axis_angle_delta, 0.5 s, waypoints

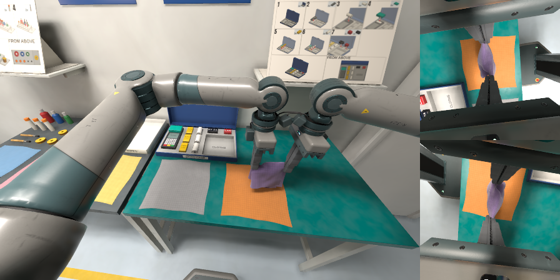R 483 -227 154, 0 3 -100, 100 0 0, 2. L 485 -115 153, -1 -5 -100, -100 0 1, 2. Base. Head 6 40. Camera 140 9 550, 76 8 -65, 11 -99 0

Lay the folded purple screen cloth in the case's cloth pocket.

right position: 0.0 0.0 0.0; rotation: 0.98 0.18 -0.12 0.1; gripper: 0.5
left position: 0.0 0.0 0.0; rotation: 0.96 0.26 -0.05 0.1; gripper: 0.1
base: 0.0 6.9 0.0
head: -0.1 -0.1
